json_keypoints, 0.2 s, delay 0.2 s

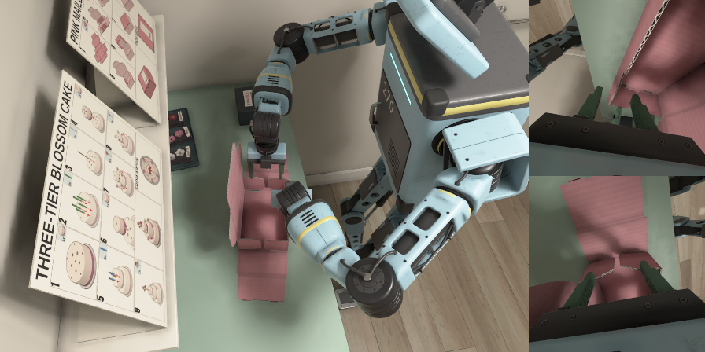R 415 -22 80, 2 10 -99, -99 13 -1, 79. L 357 75 90, -5 -54 -84, 100 -7 -1, 50. Base. Camera 492 732 1184, -5 -56 -83, -99 10 0
{"right": {"points": [412.5, -34.1, 199.7, 464.1, -28.2, 80.8, 366.1, -15.2, 80.0]}, "left": {"points": [362.7, 138.9, 191.3, 392.0, 72.2, 89.7, 321.8, 77.1, 90.6]}, "base": [0.0, 0.0, 0.000]}

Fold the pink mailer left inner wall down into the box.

{"right": {"points": [415.7, -34.7, 187.7, 465.2, -29.7, 67.6, 366.3, -16.6, 68.9]}, "left": {"points": [367.2, 191.8, 207.1, 403.4, 143.4, 97.6, 334.7, 129.6, 103.6]}}
